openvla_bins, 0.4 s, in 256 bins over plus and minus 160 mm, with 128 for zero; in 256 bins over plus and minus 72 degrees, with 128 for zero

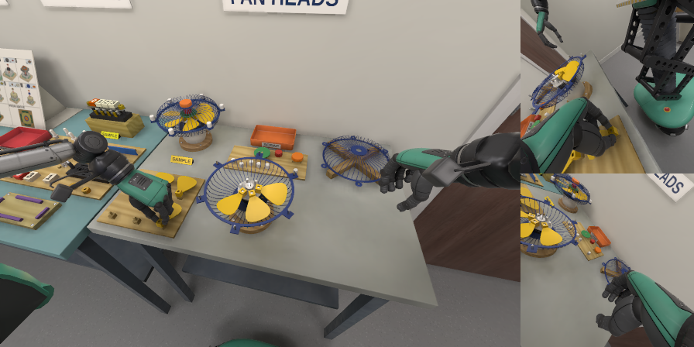R 264 44 426, 2 70 71, -21 -70 69, 30, tips 15 24 125, 21 69 126, 4 70 126, -12 70 122, -27 72 109. L -254 116 551, 0 74 67, -98 -14 15, 1, tips 15 -35 124, 16 -59 126, 6 -44 69, -10 -40 61, -21 -40 55. Base. Head 13 42. Camera 512, -1 -70 -72

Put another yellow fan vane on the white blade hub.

128 128 128 128 128 128 80 128 128 128 128 128 128 128 128 128 128 128 128 128 128 128 128 118 118 128 128 128 1 128 128 128 128 128 128 128 128 125 128 127 126 128 127 126 128 128 128 128 128
